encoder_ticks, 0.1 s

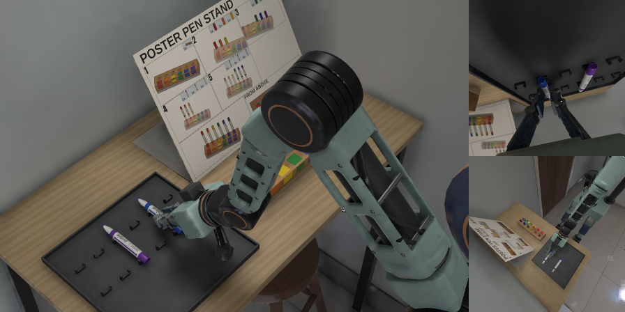R joints -17 33 -16 131 -8 -30 -164, 581 15 33, 71 0 -70, 0 100 0, 14. Torso joints 295. Camera -75 555 1067, 46 -52 -72, -75 -67 0
1857,2429,1865,3544,1956,1710,180,14,295

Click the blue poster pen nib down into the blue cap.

1848,2415,1857,3546,1954,1723,185,0,296
